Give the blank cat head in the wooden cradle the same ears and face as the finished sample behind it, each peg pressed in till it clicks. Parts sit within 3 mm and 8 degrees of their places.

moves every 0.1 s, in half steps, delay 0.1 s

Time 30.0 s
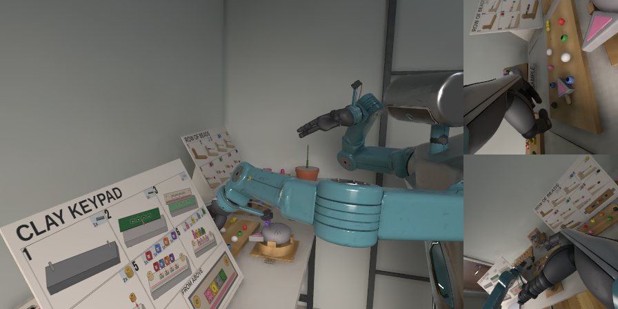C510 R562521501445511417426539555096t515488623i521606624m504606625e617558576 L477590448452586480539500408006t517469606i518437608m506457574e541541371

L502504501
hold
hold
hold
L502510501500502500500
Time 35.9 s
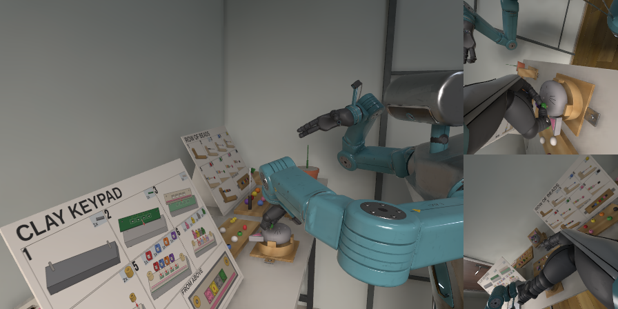C510 R562521501445511417426539555096t515488623i521606624m504606625e617558576 L522582458460585534441505419002t518466606i518442608m507456564e547546357

hold
Lt500498500i500502499
Lt500501500i500501500
Li500499500
Lt500502500i500498500
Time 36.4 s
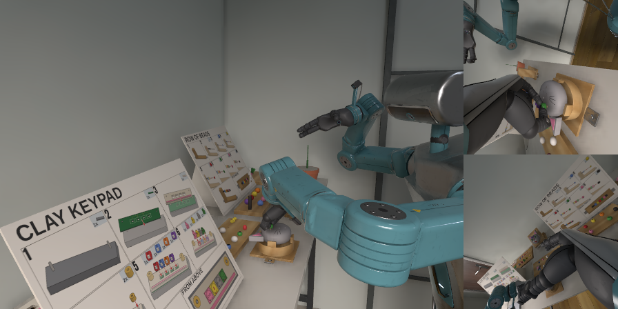C510 R562521501445511417426539555096t515488623i521606624m504606625e617558576 L522582458460585534441505419003t517467606i518442608m507456564e547546357

Lt500502500i500497499
Lt500502500
Lt500501500i499497500m500501503
Lm500500506
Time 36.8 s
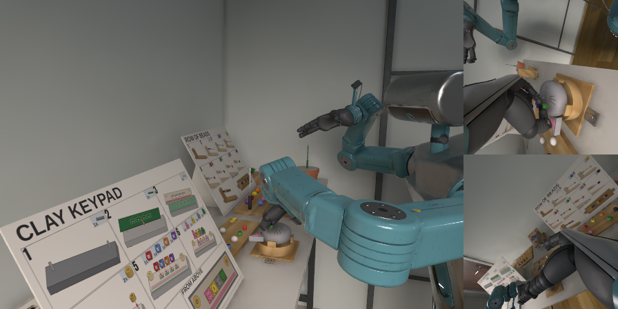C510 R562521501445511417426539555096t515488623i521606624m504606625e617558576 L522582458460585534441505419006t517469606i518439607m507456564e547546357

L500498500i500499500m500500506
L500496500m500500506
L500490500m500500502
L500480500m500500502
